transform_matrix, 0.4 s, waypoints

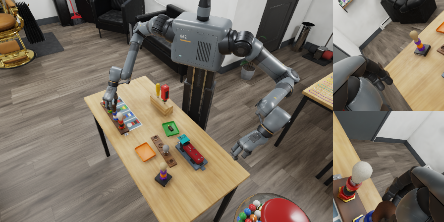R 337 -444 138, 0 1 -100, 100 0 0, 29, tips 15 23 123, 25 68 124, 6 69 124, -14 43 56. L 470 370 289, 0 0 -100, -76 65 0, 58, tips 17 -10 124, 27 -84 125, 6 -85 125, -13 -40 66. Base. Camera 1109 281 1064, -66 -29 -69, -42 91 1
right matrix: 0.002 1.000 -0.002 0.337 1.000 -0.002 0.008 -0.444 0.008 -0.002 -1.000 0.138; gripper: 0.029; thumb: 0.015 0.023 0.123; index: 0.025 0.068 0.124; middle: 0.006 0.069 0.124; ring: -0.014 0.043 0.056
left matrix: -0.645 -0.764 0.000 0.470 -0.764 0.645 -0.002 0.370 0.001 -0.002 -1.000 0.289; gripper: 0.058; thumb: 0.017 -0.010 0.124; index: 0.027 -0.084 0.125; middle: 0.006 -0.085 0.125; ring: -0.013 -0.040 0.066
base: 0.000 0.000 0.000

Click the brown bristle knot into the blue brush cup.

right matrix: 0.004 1.000 -0.003 0.336 1.000 -0.004 0.007 -0.445 0.007 -0.003 -1.000 0.136; gripper: 0.030; thumb: 0.015 0.022 0.123; index: 0.025 0.069 0.124; middle: 0.006 0.070 0.124; ring: -0.013 0.042 0.056
left matrix: -0.645 -0.764 0.000 0.470 -0.764 0.645 -0.002 0.369 0.001 -0.002 -1.000 0.288
